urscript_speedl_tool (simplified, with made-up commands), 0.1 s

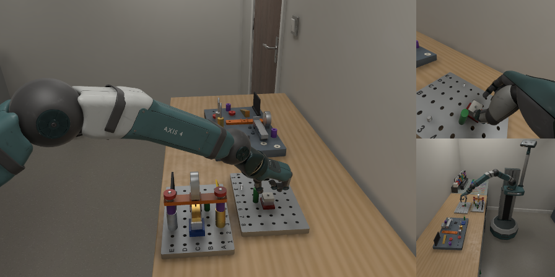R 154 518 699, -1 93 37, 100 -2 9, 22, tips 16 21 125, 15 72 125, 6 44 74. Base. Camera 596, -1 46 89, 100 2 0

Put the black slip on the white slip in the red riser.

speedl(in_tool([-0.159, -0.008, -0.103, -0.06, -0.05, 0.20]), a=5)
rq_move(197)
set_thumb([0.000, 0.000, 0.000])
set_index([0.000, 0.000, 0.000])
set_middle([0.000, 0.000, 0.000])
set_base([0.000, 0.000, 0.00])
